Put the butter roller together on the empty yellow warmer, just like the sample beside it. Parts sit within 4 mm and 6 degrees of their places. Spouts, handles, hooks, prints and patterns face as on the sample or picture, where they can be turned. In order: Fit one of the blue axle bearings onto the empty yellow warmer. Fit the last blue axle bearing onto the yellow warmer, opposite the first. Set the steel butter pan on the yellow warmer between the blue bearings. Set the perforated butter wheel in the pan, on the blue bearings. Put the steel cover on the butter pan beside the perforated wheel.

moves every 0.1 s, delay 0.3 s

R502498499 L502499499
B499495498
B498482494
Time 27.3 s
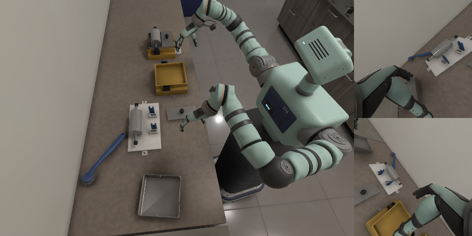C557 R511653456500600500404500472081t513490603i518589604m503590605e578651503 L515673354500600500596500528081t513510603i518411604m503411605e570638292

B496469490
B495462487
B495465488
B497477492
hold
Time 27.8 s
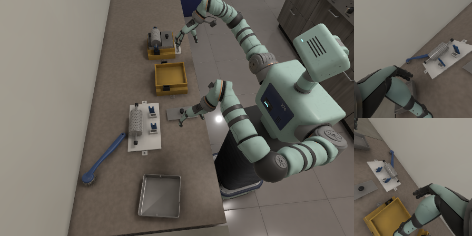C557 R512653469500600501403500474081t513490603i518589604m503590605e580652516 L513674367500600501597500525081t513510603i518411604m503411605e566638306

hold
hold
hold
L500498508
hold
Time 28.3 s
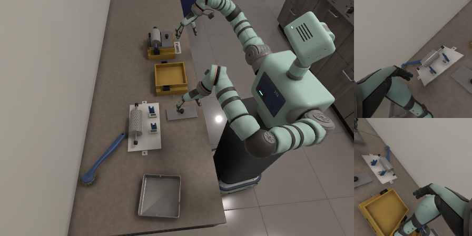C557 R512653478500600500403500476081t513490603i518589604m503590605e581649523 L512673376500600500597500524081t513510603i518411604m503411605e565638311

hold
hold
hold
hold
R496504485501495501500t500505501i500495501m500495500 L509499485500499500500
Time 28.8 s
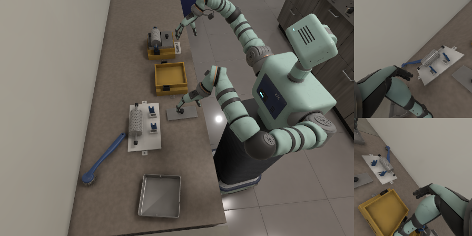C557 R512654480500600499403500476081t513490603i518589604m503590605e581651523 L512673377500600499597500524081t513510603i518411604m503411605e564638312

R488512481502490502500t500510501i500490501m500489500 L514499479500497500500
R484516478503488503500t500511501i500487501m500488500 L516498475500496500500
R483517478502488504500t500512500i500489500m500488500e488497495 L518498472500496500500
R482518474502487505500t500511500i500489500m500488500e469523494 L520498467500495500500
R478520466503483505500t500511500i500490500m500488500e456536488 L523499461500495499500
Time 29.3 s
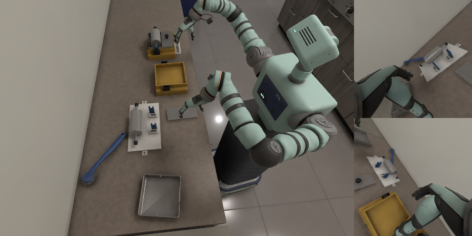C557 R507658471498600503407499464068t513499605i518579606m503580605e581645521 L516673368500600500596500528081t513510603i518411604m503411605e568636305

R475523461504482505500t500502500i500499500m500499500 L523499460500495499500
R475524460504482505500t500512499i500494499m500497499 L519499466500495500500
R476524461504481505500t500502500i500496500m500496500 L514499476
R476524463504481506500t500504500 L508498489499498499500
R476525464504482506500t500505500i500496500m500499500 L504498498
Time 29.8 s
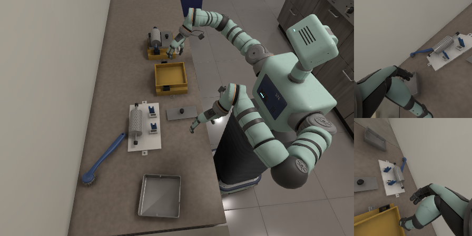C557 R494671453488599507422495437044t513511605i518568605m503569605e560662514 L527673349499600500593500536081t513510603i518411604m503411605e581634289

R475525465504482505500t501518497i500489498m500496499
R475525465504482505500t500499500i500500499m500499500
R475525464504482506500t500495500i500504500
R476525464503481506500
R476525464503481505500
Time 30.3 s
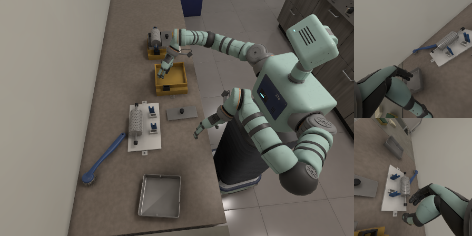C557 R480683435478597509447496416024t513524604i518557605m504563605e546674500 L529673346500600499593500538081t513510603i518411604m503411605e583634287

R477526467504482505500
R480530473503483506500
R486532480502485505500
R493530491501489504500
R498524499500493503500
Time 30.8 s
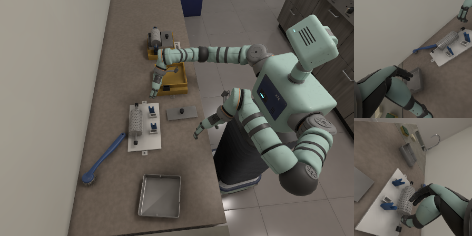C557 R466698415466594506480499402035t513516604i518563605m504563605e536684480 L529673346500600499593500538081t513510603i518411604m503411605e583634287

R500512501
R501502501
R502499501500500500500
hold
hold
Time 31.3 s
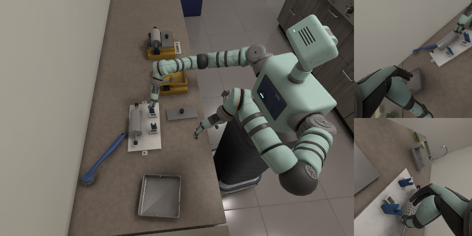C557 R463710411461592502495500400035t513516604i518563605m504563605e535691473 L529673346500600499593500538081t513510603i518411604m503411605e583633287

R501498500
R502497501 L502498500
L502497500
hold
hold
R501499500
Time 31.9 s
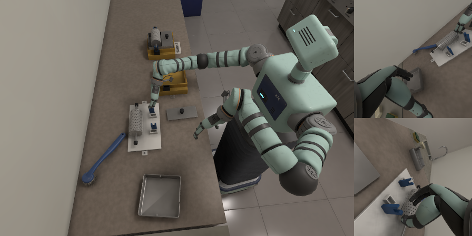C557 R463710411461592502495500400035t513516604i518563605m504563605e536691473 L529673346500600500593500538081t513510603i518411604m503411605e583633287

R500508499t500505500i500496500m500495500e501507494
R499518498
R499522499i500496500m500495500
R501523500t500503500i500496500m500495500
R502520500t500503500i500496500m500495500
R502515500t500503500i500496500m500495500
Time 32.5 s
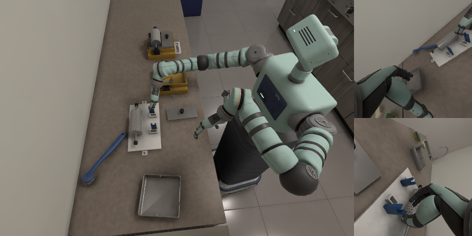C557 R462714411461592501496500400028t513519604i518561605m504560605e536693472 L529673346500600500593500538081t513510603i518411604m503411605e583633287

R501507500t500503500i500496500m500495500
R501501500t500503500i500496500m500495500
Rt500503500i500496500m500495500
Rt500504500i500496500m500495500
Ri500496500m500495500
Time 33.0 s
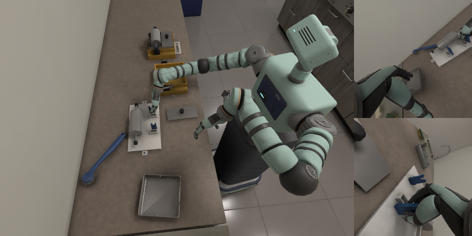C557 R462724411461592502495500400017t513524604i518554605m504552605e538698471 L529673346500600499593500538081t513510603i518411604m503411605e583633287

Rt500504500i500496500m500495500
Rt499502500i500496500m500497499
Rt499499500i500495500m500500499
Rt500505499i500498499m500497499
Rt501513496i500495497m500495498
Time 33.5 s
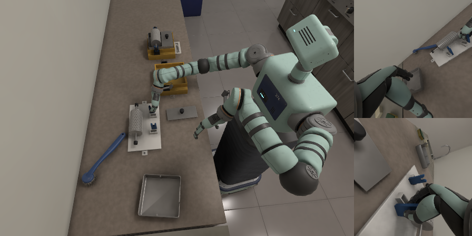C557 R462724411461592502495500400007t513527605i518549605m503545606e538698471 L529673346500600500593500538081t513510603i518411604m503411605e583633287

Rt502519493i499492496m500493497
Rt502518493i499491496
Rm501493496
Ri500490496
hold
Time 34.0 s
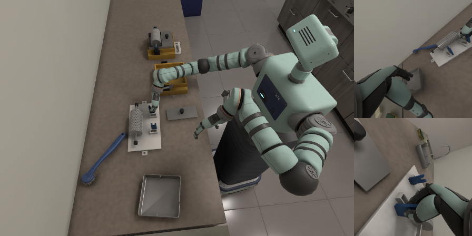C557 R462724411461592502495500400005t513529604i518547605m503545606e538698471 L529673346500600500593500538081t513510603i518411604m503411605e583633287

R502497500
R502488500
R501477500
R501466500
R502459501
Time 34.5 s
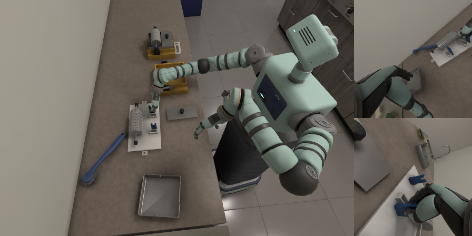C557 R462724411461592502495500400004t514529604i518547605m504545605e538697471 L529673346500600500593500538081t513510603i518411604m503411605e583633287

R503458511500499500500
R505462523
R508474536500498500500
R509487546500498500500
R509495551500498499500
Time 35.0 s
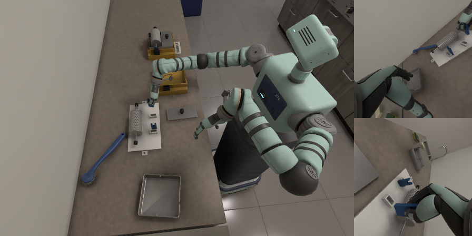C557 R463707413461592502496500400004t514529604i518547605m504545605e535689473 L529673346500600500593500538081t513510603i518411604m503411605e583633287

R509498551500498499500
R509498550500498500500
R509498550500498500500
R510498550501498500500
R510498549501498500500
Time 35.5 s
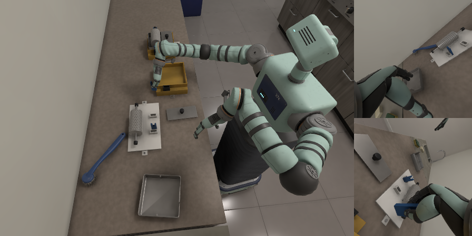C557 R467700437461592500499500400004t514529604i518547605m504545605e541686489 L529673346500600500593500538081t513510603i518411604m503411605e583633287

R509498549500498500500e512497516
R509498549500498499500
R510498549501498499500
R510497549501498500500
R510497549501498500500
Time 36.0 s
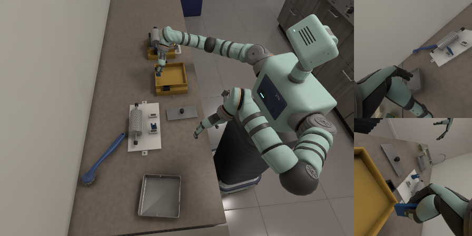C557 R472699468461592498504499400004t514529604i518547605m504545605e552684504 L529673346500600500593500538081t513510603i518411604m503411605e583633287

R509498548501498500500
R509504544
R508511538501499500500
R505516524501499500500
R503520509
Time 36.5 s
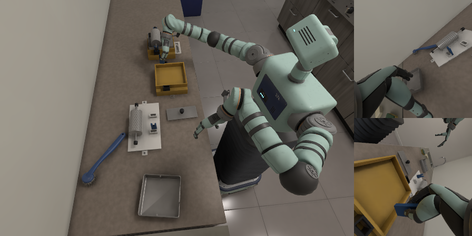C557 R476699495461592496508500400004t514529604i518547605m504545605e557679510 L529673346500600499593500538081t513510603i518411604m503411605e583633287

R502513501
R501503499
hold
hold
hold
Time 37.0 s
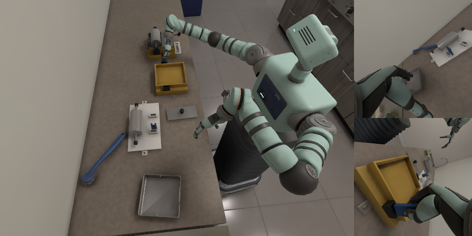C557 R478708504461592497509500400004t514529604i518547605m504545605e558681510 L529673346500600499593500538081t513510603i518411604m503411605e583633287

R502498499
R502498499500498500500
R501499498500494500500
R501500498500493500500
R501502498500494500500
R502503498500496501500
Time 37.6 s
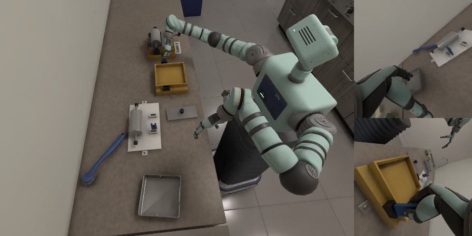C557 R478708504461592496511500401004t514529604i518547605m504545605e557681509 L529673346500600499593500538081t513510603i518411604m503411605e583633287

R502503498500497501500
R502504499501496500500
R502504499501497500500
R502503499
R502503499
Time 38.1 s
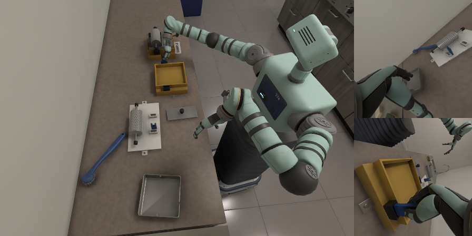C557 R478710504461592492520500402004t514529604i518547605m504545605e555681508 L529673346500600499593500538081t513510603i518411604m503411605e583633287

R501504499
R501504499
R502503499
R502503499
R502504499
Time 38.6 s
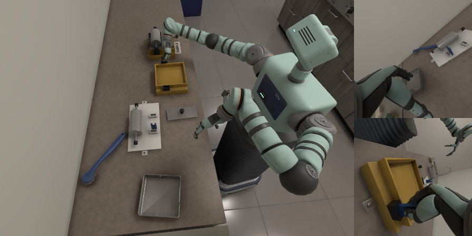C557 R478713504461592492523501403004t514529604i518547605m504545605e554682506 L529673346500600499593500538081t513510603i518411604m503411605e583633287

R502503499
hold
hold
hold
hold
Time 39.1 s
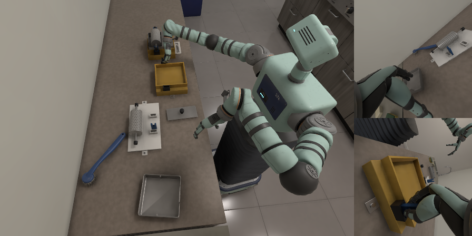C557 R478716504461592492523501403004t514529604i518547605m504545605e554683506 L529673346500600499593500538081t513510603i518411604m503411605e583633287

R502499498
R502498497
hold
hold
hold
Rt501512496i499494498m500495498
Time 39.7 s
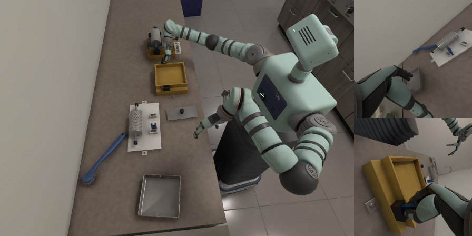C557 R478716504461592492523501403004t513529604i518546605m504545605e555684507 L529673346500600499593500538081t513510603i518411604m503411605e583633287

R502499498t500503499i500499499m500499499
Rt500499500i500501500m500501500
Rt500499500i500502500m500502500
Rt500499500i500502500m500502500
Rt500499500i500503500m500503500
Rt500494500i500507501m500509500
Rt500487500i500513501m500515500
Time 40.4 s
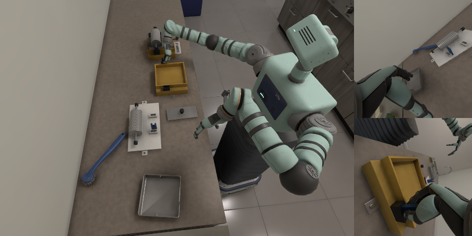C557 R478716503461592492523501403009t513526604i518548605m504546605e555684507 L529673346500600499593500538081t513510603i518411604m503411605e583633287

Ri500514501m500513500
Rt500495500i499509500m500508500
Ri499503500
hold
Rt500501500
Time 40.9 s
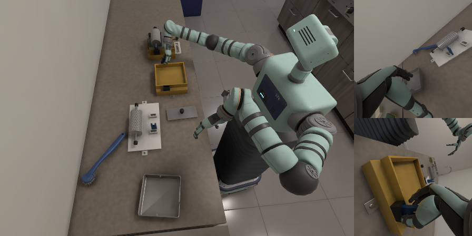C557 R478716503461592492523501403034t513514604i518562606m504561605e555684507 L529673346500600499593500538081t513510603i518411604m503411605e583633287

hold
R501497499
hold
R502493499
R502482499
R502471498
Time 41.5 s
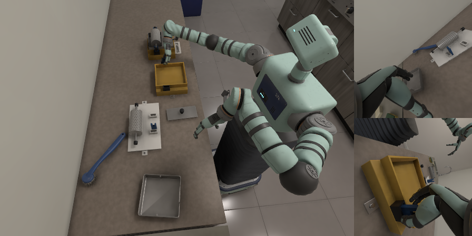C557 R478716503461592492523501403035t513515604i517563606m504563605e554684506 L529673346500600499593500538081t513510603i518411604m503411605e583633287

R502461493
R501460484
R499474466499501500500
R497490451499502500500
R497498445
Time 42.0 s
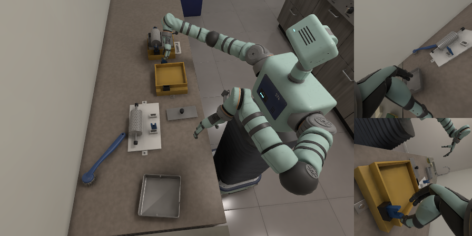C557 R478703501461592492523501403035t513515604i517563606m504563605e554679508 L529673346500600499593500538081t513510603i518411604m503411605e583633287

R497500444499502500500
R497500444499502500500
R497500445499502500500
R497500445
R497500444499502501500
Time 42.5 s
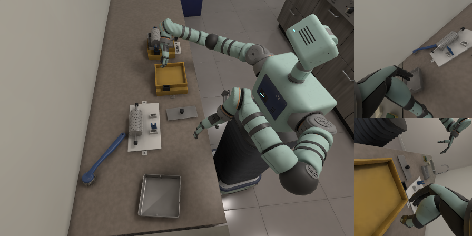C557 R475699475461592493519501402035t513515604i517563606m504563605e553682506 L529673346500600499593500538081t513510603i518411604m503411605e583633287

R497499444499502501500
R497500445500502500500
R497500445500502500500e483507470
R497500445499502500500
R497500445499502500500
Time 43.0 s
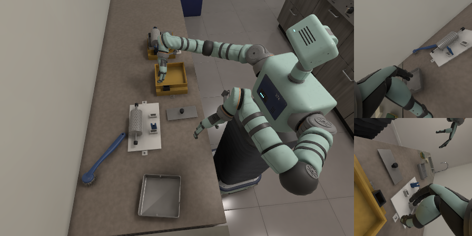C557 R473700445461592494516500401035t513515604i517563606m504563605e546686496 L529673346500600499593500538081t513510603i518411604m503411605e583633287

R497500445499502501500 L502499500
R497499445500502501500
R498499446500502500500
R498500446499502500500
R497502447499502501500
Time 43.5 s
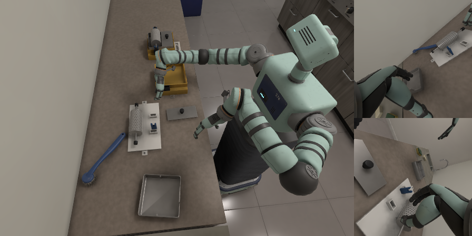C557 R470701415461592496512500401035t513515604i517563606m504563605e537688479 L529673346500600499593500538081t513510603i518411604m503411605e583633287

R497508452500502501500
R498515460500502501500
R500521477499502501500
R501521492
R501512500
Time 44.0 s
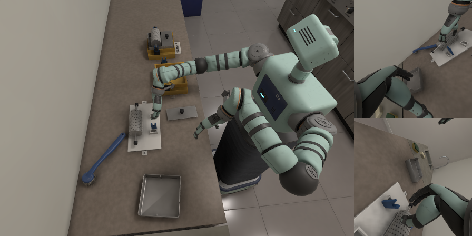C557 R468705384461592497507500400035t513515604i517563606m504563605e531687455 L529673346500600500593500538081t513510603i518411604m503411605e583633287

R501503502500500500500
R501499501
hold
hold
hold
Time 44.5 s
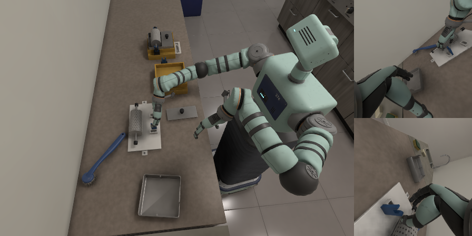C557 R468711382461592497506500400035t513515604i517563606m504563605e532690453 L529673346500600499593500538081t513510603i518411604m503411605e583633287

R501499502
hold
hold
R501498501
hold
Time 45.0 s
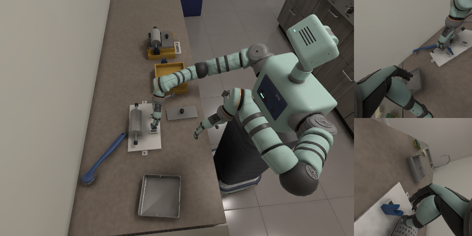C557 R468711382461592497506500400035t513515604i517563606m504563605e532690454 L529673346500600500593500538081t513510603i518411604m503411605e583633287

Rt500501500i500498500m500499500
R501505500t500505500i500494500m500495500
R501514501500501500500
R501520501t500505500i500494500m500495500
R501521501t500504500i500494500m500495500
R501519501t500504500i500494500m500495500
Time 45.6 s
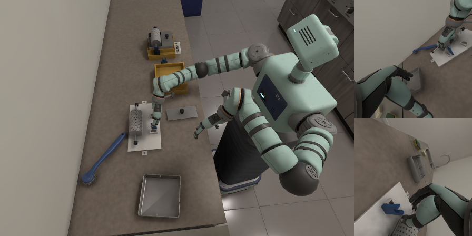C557 R467712383461592497506500400032t513517604i517561606m504561605e532690454 L529673346500600500593500538081t513510603i518411604m503411605e583633287

R502515500t500504500i500494500m500495500
R502509500t500504500i500494500m500495500
Rt500504500i500493500m500495500
Rt500505500i500493500m500495500
Rt499505500i500494499m500494500
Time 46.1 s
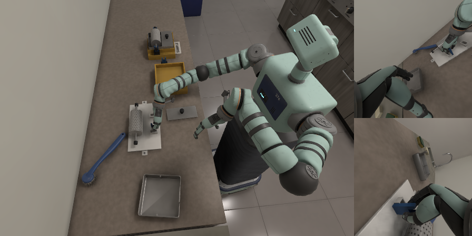C557 R467723383461592498506500400017t513523605i517551606m504553605e535696453 L529673346500600500593500538081t513510603i518411604m503411605e583633287

R501498501t499500500i500497499m500494500
Rt500503499i500496499m500498499
Rt501511496i500492497m500499498
Rt502518494i499489496m500498498
Rt502521492i498486494m500495497
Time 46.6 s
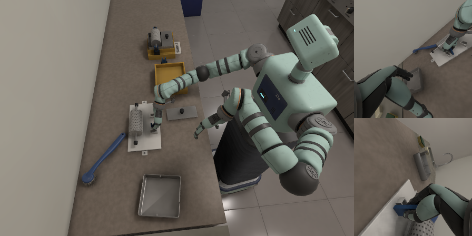C557 R467724383461592498506500400007t512526605i518545606m504546606e535696453 L529673346500600500593500538081t513510603i518411604m503411605e583633287

Rt502519493
hold
R502489500
R501477500
R501465501
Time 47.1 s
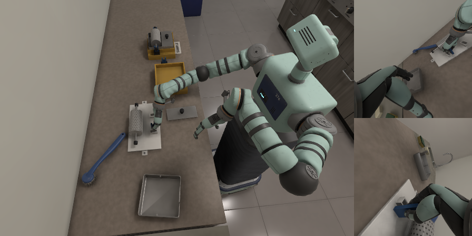C557 R467724383461592498506500400004t512528604i515545606m503546605e535696453 L529673346500600500593500538081t513510603i518411604m503411605e583633287

R502456502
R504456513
R508463528
R511476542
R512488552500499500500e508505539
